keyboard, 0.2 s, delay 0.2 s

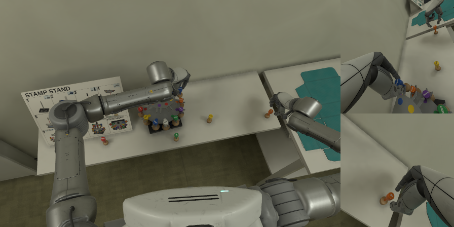R 514 1066 552, 1 100 0, -25 0 97, 18, tips 15 27 134, 17 75 135, 6 47 80, -11 43 71. L 47 931 586, 0 100 0, -72 0 -70, 7, tips 16 -34 134, 17 -65 136, 7 -48 68, -11 -47 60. Base. Camera 1144, 0 90 44, 100 0 0

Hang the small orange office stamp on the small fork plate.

R> a1 f1 s1 x10 thumb 1 3 0 index 0 -3 0 L> a5 f6 x2 thumb 0 10 1 index -1 -10 2
